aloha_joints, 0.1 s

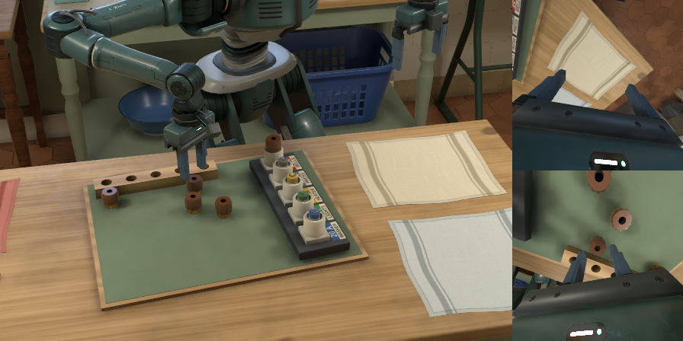R joints 85 95 -94 124 -95 82 13, 314 -410 894, 0 0 -100, 29 -96 0, 43. L joints 109 23 -91 87 -73 97 -116, 475 75 1072, 0 0 -100, 0 100 0, 110. Torso joints 371. Base. Camera 1544 -1116 1849, -67 48 -56, 59 81 -2
[1.897, 0.408, -1.597, 1.511, -1.277, 1.690, -2.025, 1.00, 1.483, 1.650, -1.643, 2.161, -1.656, 1.431, 0.222, 0.39, 0.371, 0.000, 0.000, 0.000]

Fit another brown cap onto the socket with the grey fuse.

[1.897, 0.408, -1.597, 1.511, -1.277, 1.690, -2.025, 1.00, 1.450, 1.634, -1.667, 2.150, -1.688, 1.390, 0.241, 0.39, 0.371, 0.000, 0.000, 0.000]
